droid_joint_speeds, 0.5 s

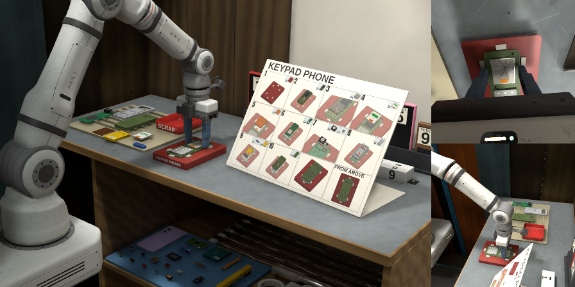R joints 3 25 104 0 52 -3, 573 -31 38, -1 0 -100, 0 -100 0, 51. Torso joints 345. Camera -701 -1145 665, 72 59 -35, 64 -77 1

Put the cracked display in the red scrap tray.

[0.00, 0.01, 0.00, 0.00, -0.01, 0.00, 0.69, 0.000]
